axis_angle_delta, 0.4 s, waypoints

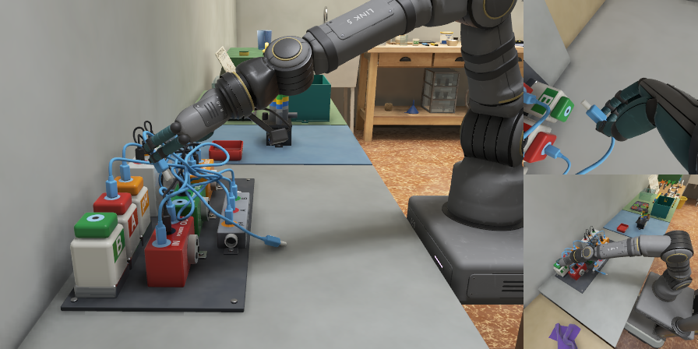R 621 212 219, 76 -31 -56, 41 91 5, 7, tips 13 28 104, 18 49 106, 4 46 105. Base. Camera 476 863 415, 0 -94 -33, -100 -1 0

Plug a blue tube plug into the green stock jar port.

position: 4.8 0.7 -0.2; rotation: -0.45 -0.43 -0.78 15.2; gripper: 0.0; thumb: 0.1 1.4 -0.5; index: -0.1 -1.1 -0.4; middle: 0.0 -0.4 -0.2
base: 0.0 0.0 0.0
